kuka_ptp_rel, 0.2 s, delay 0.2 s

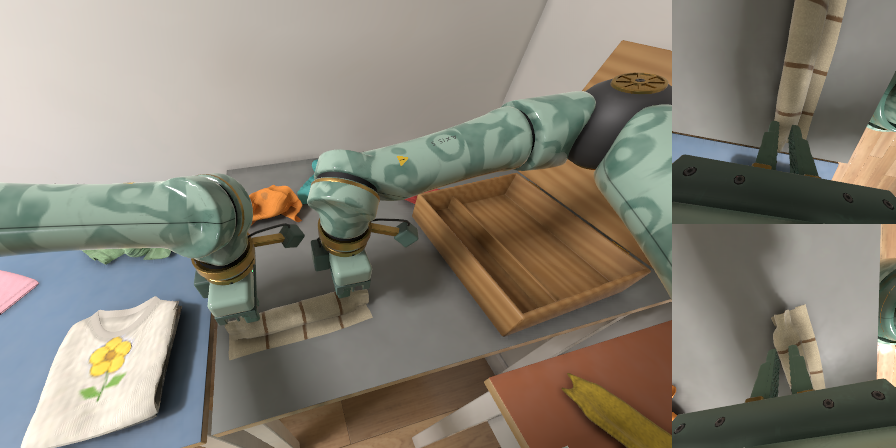R joints 111 30 -104 119 -118 93 152, 427 -90 60, 1 0 -100, -100 2 -1, 14. L joints 108 24 -100 116 119 -97 30, 422 60 60, 1 0 -100, -100 1 -1, 14. Torso joints 221. Base. Head -14 46. Camera 197 -20 455, 68 -17 -72, -25 -97 0

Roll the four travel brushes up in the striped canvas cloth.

R: PTP_REL {A1 -1.02, A2 -0.19, A3 -0.55, A4 -0.50, A5 -0.89, A6 -0.70, A7 0.20}
L: PTP_REL {A1 -1.23, A2 -0.02, A3 -0.31, A4 -0.66, A5 -1.27, A6 0.46, A7 -0.67}
